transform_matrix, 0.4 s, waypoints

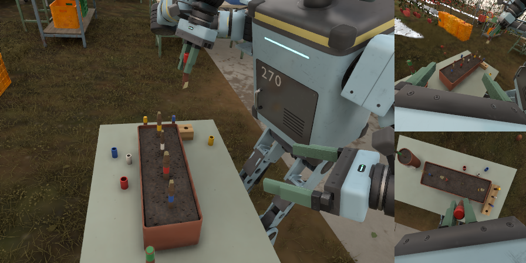R 379 -129 421, 32 7 -95, 24 -97 1, 17. L 397 305 420, 36 -87 -35, -92 -38 1, 110. Base. Camera 701 493 706, -43 -69 -59, -88 47 9
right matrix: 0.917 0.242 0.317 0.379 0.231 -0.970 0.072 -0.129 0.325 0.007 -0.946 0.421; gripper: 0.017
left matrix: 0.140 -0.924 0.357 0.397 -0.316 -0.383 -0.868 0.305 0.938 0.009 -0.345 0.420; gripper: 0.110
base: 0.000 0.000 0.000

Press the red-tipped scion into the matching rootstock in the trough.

right matrix: 0.944 -0.050 0.326 0.399 -0.047 -0.999 -0.018 -0.066 0.327 0.002 -0.945 0.397; gripper: 0.007
left matrix: 0.142 -0.924 0.356 0.397 -0.315 -0.383 -0.868 0.305 0.938 0.011 -0.345 0.419
